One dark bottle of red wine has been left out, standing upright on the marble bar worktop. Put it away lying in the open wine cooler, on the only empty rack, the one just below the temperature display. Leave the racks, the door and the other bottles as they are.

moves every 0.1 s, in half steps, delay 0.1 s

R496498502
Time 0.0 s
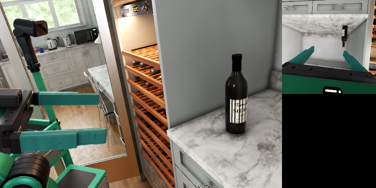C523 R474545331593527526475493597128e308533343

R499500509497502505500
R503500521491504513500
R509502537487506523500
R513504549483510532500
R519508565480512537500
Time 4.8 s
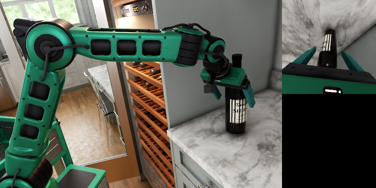C523 R574594416543582538435500576113e442512372

R499502504
hold
hold
hold
R497496501500500500460
R497496501500500500460
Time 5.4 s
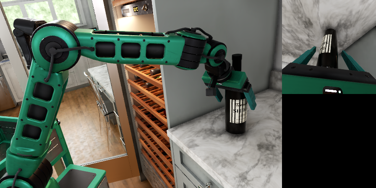C523 R575596417544582538435500576113e444513372

R497498501500500500460
hold
hold
R499498502501500498460
R496498502500500500490
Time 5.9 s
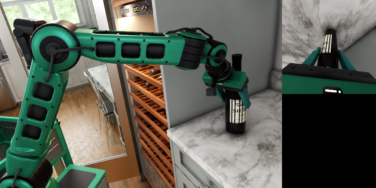C523 R575596417544582538435500576075e444513372

R496498502500500500490
R496498502500500500490
hold
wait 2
R498490503
R496480502
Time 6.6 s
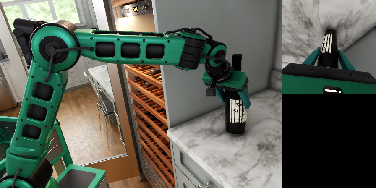C523 R575596417544582538435500576075e444513372

R496458502
R497434501
R497430501
R497440501
R496460499
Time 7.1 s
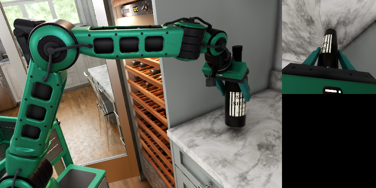C523 R575588417543582537435500576075e442512372

hold
hold
hold
R492486497494490494500
R488482492487480487500
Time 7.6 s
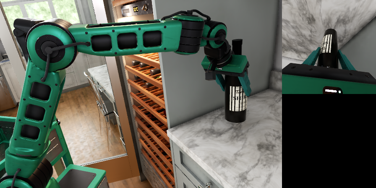C523 R575584417543582537435500576075e442512371

R482478488481472482500
R477478487476466482500
R471474486471460478500
R469474485469458477500e492496516
R463474483468456476500
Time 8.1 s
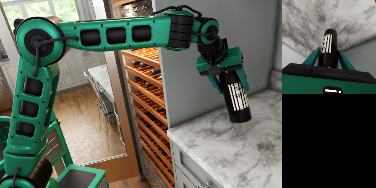C523 R570581414546582533418526550075e436508374

R461474483468456476500
R456474483467456478500
R453474484464456478500
R448474485464458478500
R439472486466458480500
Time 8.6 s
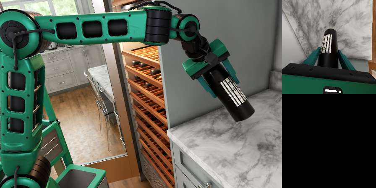C523 R561576409551582526415552503075e422503378

R430470487464458478500
R424472488463458480500
R406468490463458480500
R393468491463460483500
R381466498465462484500
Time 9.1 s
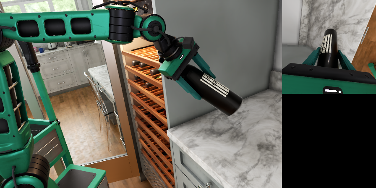C523 R544572406556580520431559459075e401498375

R377468505467466488500
R375470508473470490500
R375470511477474492500
R375470515481476492500
R373468522483476493500
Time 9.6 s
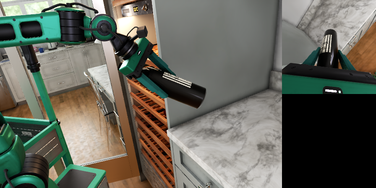C523 R511565407560579515456548424075e371498366

R380468526484476495500e431518466
R375464533486474493500
R383464540487470491500
R384460548487466491500
R396456563485458490500
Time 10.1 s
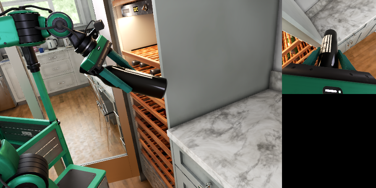C523 R480559415560578519479538410075e346506356

R414452572486452486500
R441452581485448483500
R463450588484446480500
R490454592487446477500
R505454597489446473500e560472511
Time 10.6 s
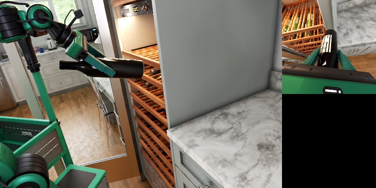C523 R465548434558574535525524406075e339510349

R522458601493450471500
R534460609494452470500
R539466605497458472500
R538470595499466473500
R531476576503476478500
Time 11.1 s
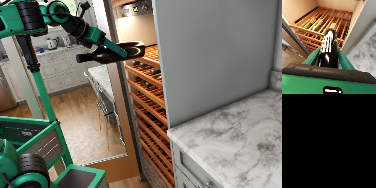C523 R472541460555563555566507426075e352504354

R521482552504486483500
R512486532502494489500
R505488518502498494500
hold
hold
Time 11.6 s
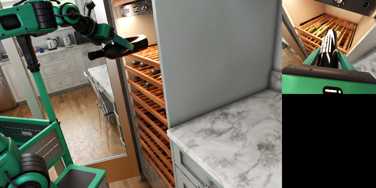C523 R477538470555558560574500433075e360501359

R497492501
R497492501502500497500
hold
hold
R512490518503504499500
R529488536503510499500
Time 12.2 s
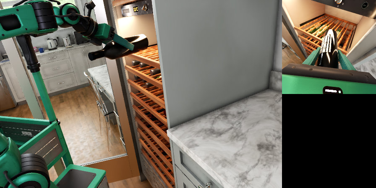C523 R477538470556557560574499433075e360501359

R545492549503516499500
R546492550501516498500
R547494548501516498500
R547496548501516498500
R544500546504516498500
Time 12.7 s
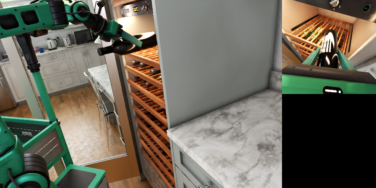C523 R489538481562558553564500424075e373498369

R544502546504514498500
R545504544501514498500
R548506544501514498500
R550510548501514498500
R553510550502514497500
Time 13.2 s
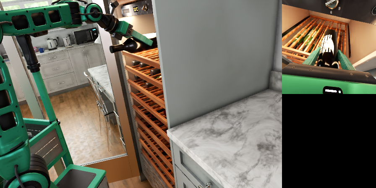C523 R502541492569558543553501415075e391498381

R563514556502514497500
R575516557502514497500
R579518555501510498500
R581518551501506498500
R584516546
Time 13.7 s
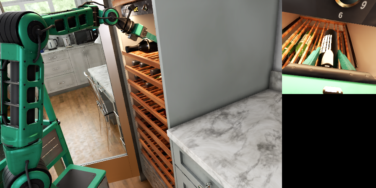C523 R520547505574558534542501409075e412504400

R583516541
R576512538
R561508531
R542502520
R529502514
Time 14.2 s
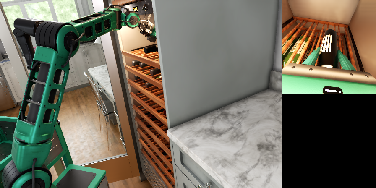C523 R541553515574558533541501409075e428514414

R510500507
R498500503
R493502503
R494502501
hold
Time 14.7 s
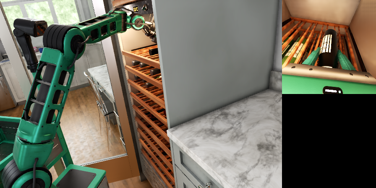C523 R546555517575557533540501408075e430516417

hold
hold
R496502502498500499525
hold
hold
R496502502499500502500
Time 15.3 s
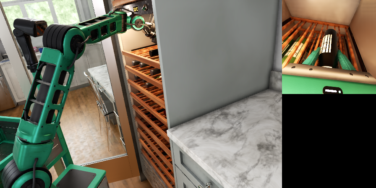C523 R546556517575557534540500409075e430516416

hold
hold
R494494501
R488482497
R473472490
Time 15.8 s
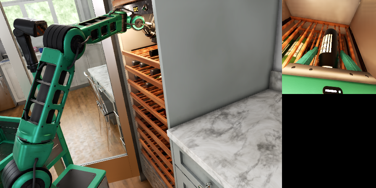C523 R546556517575557533540500409100e430516417

R458468484
R439468476
R423466468
R416466461
R411468458500498500500
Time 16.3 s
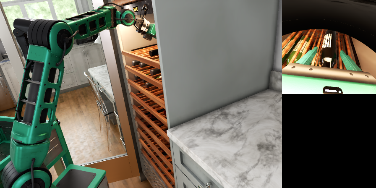C523 R534548511575557533541500409100e422509409

R411470453500494500500
R412470449500490500500
R418472450499486502500
R422472448499484502500
R428472450499484502500
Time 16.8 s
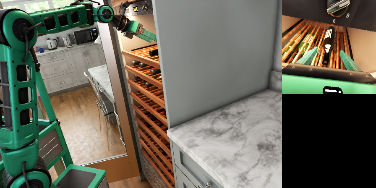C523 R511540499573556539547500411100e403500390

R432472450499484502500
R440472453499484502500
R444472454499484502500
R447472460500484500500
R456474466500486500500
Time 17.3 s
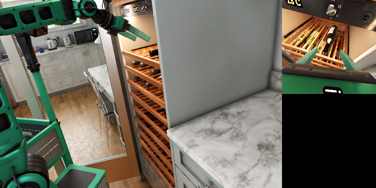C523 R496534487567557547557500418100e380497374

R468480476500488500500
R483490489
hold
hold
hold
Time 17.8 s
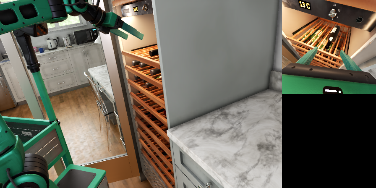C523 R488530481563557553565500424100e371498369

hold
hold
R501498503
hold
hold
R498498503
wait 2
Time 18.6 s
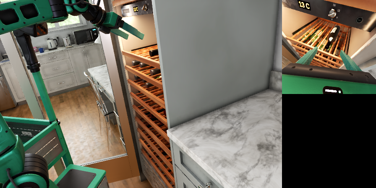C523 R489530481563557553565500424100e372498369

hold
hold
hold
hold
hold
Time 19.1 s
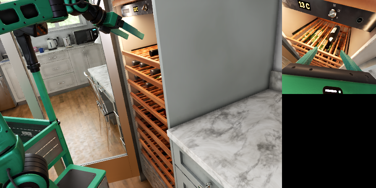C523 R489530481563557553565500424100e372498369

hold
hold
hold
hold
hold
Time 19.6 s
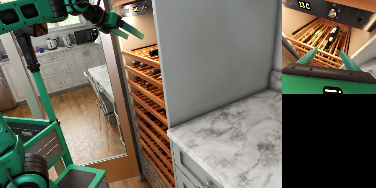C523 R489530481563557553565500424100e372498369

done
